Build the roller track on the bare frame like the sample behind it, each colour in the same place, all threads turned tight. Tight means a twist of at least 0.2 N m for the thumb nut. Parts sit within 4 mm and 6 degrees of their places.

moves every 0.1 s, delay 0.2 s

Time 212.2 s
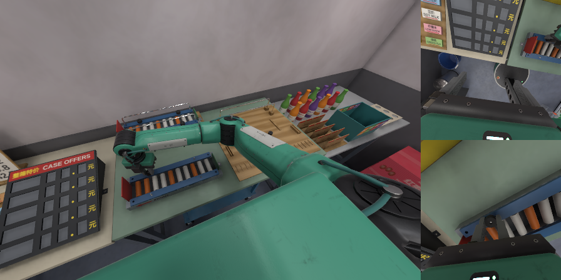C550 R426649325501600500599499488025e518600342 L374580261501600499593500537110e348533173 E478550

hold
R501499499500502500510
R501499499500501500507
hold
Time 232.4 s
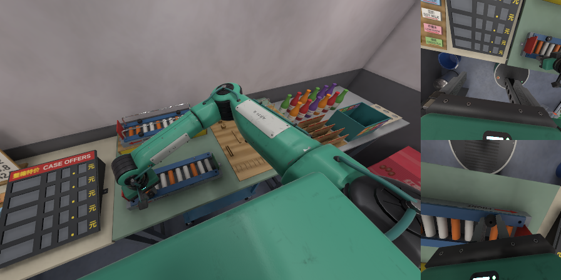C550 R436649301499600501407500462024e513572348 L374580262501600499593500537110e349533173 E478550

R501500499499558502500
R501500499499558502500
R501500499499557502500
R501500499499557502500
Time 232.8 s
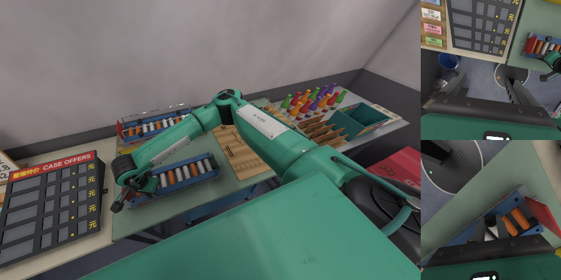C550 R436649301499600501406499534024e514577348 L374580262501600499593500537110e348533173 E478550

R501500499500558501500
R501500499500558501500
R500499499500557501500
R500499499499557501500
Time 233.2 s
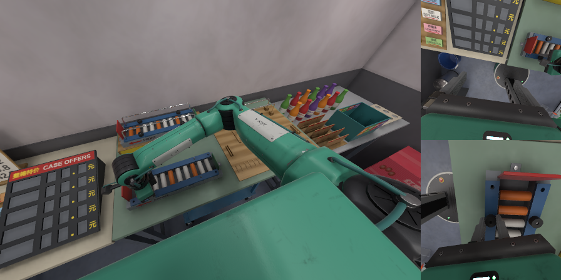C550 R436649301499600501462499593024e516584347 L374580262501600499593500537110e348533173 E478550

R500499499499557501500
R500499499499558501500
R500499499499558501500
R500499499499558502500
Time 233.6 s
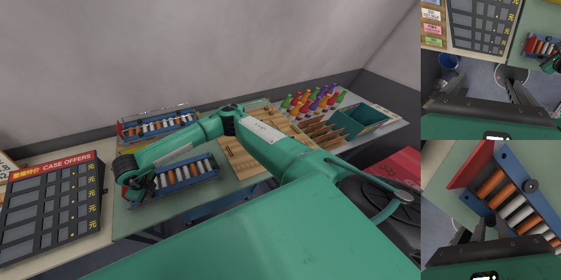C550 R435649300499600501543499590024e517591346 L374580262501600499593500537110e348533173 E478550

R500499500500558502500
R500499500499557502500
R500499500499557502500
R500499500499558501500
